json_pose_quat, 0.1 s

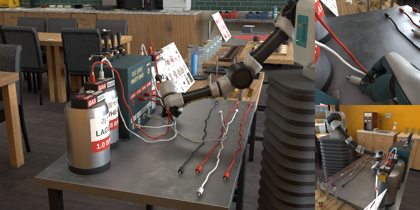R 520 -414 15, 38 -43 -82, -84 -53 -11, 0, tips 15 37 124, 16 55 125, 6 43 71, -10 40 64, -21 39 57. Base. Camera 726 1391 630, -9 -95 -30, -100 9 0
{"arm": {"position": [0.520, -0.414, 0.015], "rotation": [0.098, 0.827, -0.473, 0.286], "gripper": 0.000, "thumb": [0.015, 0.037, 0.124], "index": [0.016, 0.055, 0.125], "middle": [0.006, 0.043, 0.071], "ring": [-0.010, 0.040, 0.064], "little": [-0.021, 0.039, 0.057]}, "base": [0.000, 0.000, 0.000]}

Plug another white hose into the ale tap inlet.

{"arm": {"position": [0.520, -0.410, 0.021], "thumb": [0.016, 0.045, 0.122], "index": [0.018, 0.048, 0.123], "middle": [0.006, 0.043, 0.068], "ring": [-0.010, 0.040, 0.061], "little": [-0.021, 0.040, 0.055]}}
